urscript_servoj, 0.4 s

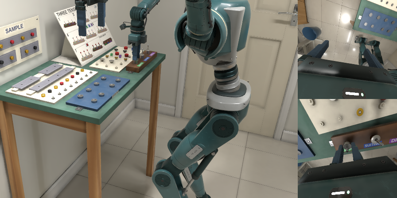R joints 108 29 -116 113 -82 68 -100, 395 -93 921, 1 0 -100, -2 -100 0, 25. L joints 10 130 1 94 130 -98 4, 333 464 1205, 0 0 -100, 0 -100 0, 110. Torso joints 386. Base. Camera -126 1332 1466, 26 -85 -45, -95 -32 5
servoj([1.8776, 0.5091, -2.0271, 1.9713, -1.4373, 1.1904, -1.7444]) # right
rq_move(197) # right
servoj([0.1665, 2.2646, 0.0153, 1.6370, 2.2739, -1.7052, 0.0630]) # left
rq_move(0) # left
set_torso([0.386])
set_base([0.000, 0.000, 0.0000])

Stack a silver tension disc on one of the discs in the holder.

servoj([1.8771, 0.5089, -2.0261, 1.9685, -1.4327, 1.1923, -1.7490]) # right
rq_move(206) # right
set_base([0.000, 0.000, -0.0001])
